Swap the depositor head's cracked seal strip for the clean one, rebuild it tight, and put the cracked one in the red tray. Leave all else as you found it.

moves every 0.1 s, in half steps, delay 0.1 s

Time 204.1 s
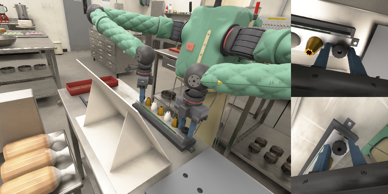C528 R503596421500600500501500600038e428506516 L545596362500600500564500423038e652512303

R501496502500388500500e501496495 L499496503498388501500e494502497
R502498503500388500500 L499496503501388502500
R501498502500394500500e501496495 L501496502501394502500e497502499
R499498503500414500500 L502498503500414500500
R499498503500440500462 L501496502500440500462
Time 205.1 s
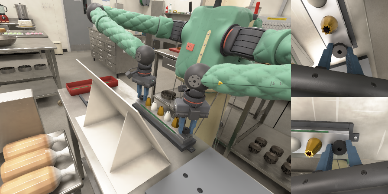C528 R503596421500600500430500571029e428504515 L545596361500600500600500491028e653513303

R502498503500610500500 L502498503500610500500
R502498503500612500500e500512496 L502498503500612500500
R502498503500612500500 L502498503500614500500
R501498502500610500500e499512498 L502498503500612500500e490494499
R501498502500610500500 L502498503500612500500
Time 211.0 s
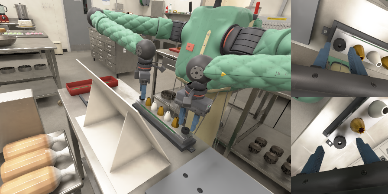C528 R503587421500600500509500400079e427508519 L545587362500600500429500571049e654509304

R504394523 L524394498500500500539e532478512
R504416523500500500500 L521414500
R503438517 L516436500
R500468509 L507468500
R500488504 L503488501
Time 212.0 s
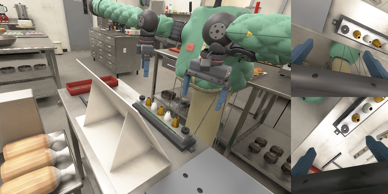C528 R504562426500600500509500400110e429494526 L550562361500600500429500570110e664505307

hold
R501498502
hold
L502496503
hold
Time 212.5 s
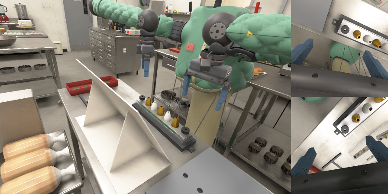C528 R504562426500600500509500400110e429494526 L550562361500600500429500570110e664505307

hold
hold
hold
hold
hold
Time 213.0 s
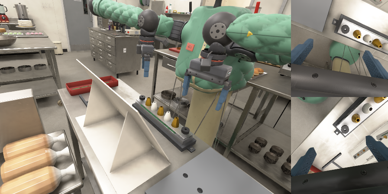C528 R504562426500600500509500400110e429494526 L551562361500600500429500570110e664505307

done
